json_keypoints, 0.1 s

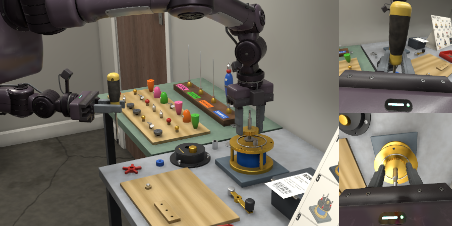R 502 -448 117, -1 0 -100, 90 -44 0, 47. L 334 -139 160, 50 -87 0, -87 -50 0, 23. Base. Camera -629 -1207 693, 69 63 -36, 67 -75 -4
{"right": {"points": [502.6, -448.0, 237.5, 472.0, -433.4, 117.7, 531.8, -463.0, 117.3]}, "left": {"points": [273.7, -35.0, 160.0, 315.1, -149.7, 160.0, 352.5, -128.0, 160.1]}, "base": [0.0, 0.0, 0.000]}

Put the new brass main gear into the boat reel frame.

{"right": {"points": [501.3, -446.3, 224.7, 475.9, -434.0, 104.7, 526.8, -459.2, 104.8]}, "left": {"points": [271.9, -33.7, 161.1, 323.3, -142.6, 161.5, 340.8, -132.5, 161.5]}, "base": [0.3, -0.1, 0.000]}
